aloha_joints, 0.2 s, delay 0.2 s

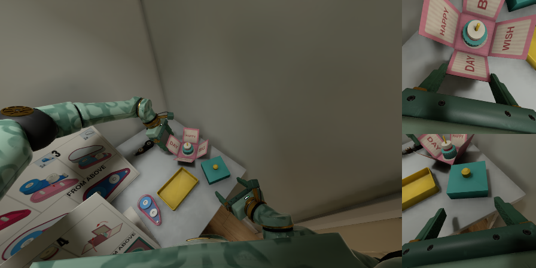R joints -12 44 -45 133 -7 -54 -120, 307 -131 47, 71 35 -61, 45 -89 1, 97. L joints 86 24 -111 64 -84 66 -90, 544 122 65, -8 -33 -94, -97 23 0, 83. Torso joints 364. Base. Camera 133 -6 596, 64 -5 -77, -8 -100 0
[1.508, 0.412, -1.939, 1.124, -1.463, 1.147, -1.577, 0.76, -0.214, 0.772, -0.791, 2.328, -0.120, -0.940, -2.087, 0.89, 0.364, 0.000, 0.000, 0.000]

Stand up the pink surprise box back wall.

[1.507, 0.411, -1.939, 1.121, -1.463, 1.147, -1.578, 0.94, -0.214, 0.772, -0.791, 2.329, -0.120, -0.940, -2.087, 0.89, 0.364, 0.000, 0.000, 0.000]
